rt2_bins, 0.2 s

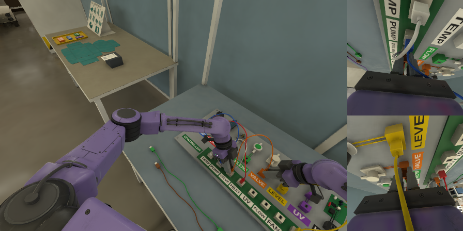R 537 -202 52, 20 46 -87, -92 40 0, 15. L 484 -51 53, -20 -45 -87, 91 -40 0, 15. Base. Camera 123 35 691, 61 30 -73, 45 -89 0

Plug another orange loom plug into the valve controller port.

0 128 128 128 128 128 128 255 128 128 128 128 128 128 255 128 128 128
